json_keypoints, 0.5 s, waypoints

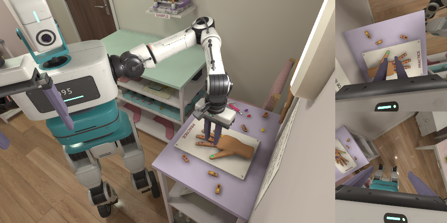R 372 -25 423, 0 0 -100, 0 -100 0, 128. L 334 451 122, 0 0 -100, -85 -53 0, 26. Base. Camera 751 183 739, -70 18 -69, 32 94 -9
{"right": {"points": [371.5, -25.5, 542.7, 371.6, 48.5, 422.8, 371.6, -99.5, 422.7]}, "left": {"points": [334.9, 450.4, 241.6, 314.8, 438.6, 121.6, 353.9, 462.9, 121.5]}, "base": [0.0, 0.0, 0.000]}

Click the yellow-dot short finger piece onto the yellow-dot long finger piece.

{"right": {"points": [371.8, -25.6, 542.1, 371.8, 48.5, 422.1, 371.8, -99.5, 422.1]}, "left": {"points": [379.7, 432.6, 218.1, 356.9, 432.3, 98.1, 402.9, 432.4, 98.1]}, "base": [0.2, -0.1, -0.001]}
